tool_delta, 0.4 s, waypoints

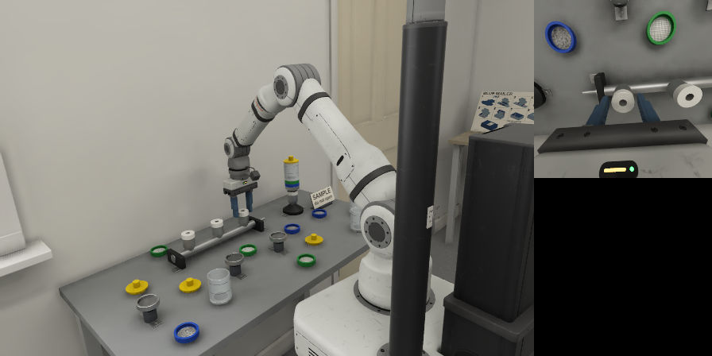R -112 500 1221, 0 100 0, -72 0 -69, 50. Base. Camera 585, -2 30 95, 100 6 0

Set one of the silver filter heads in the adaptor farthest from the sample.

R501501486500500500507 B500500500
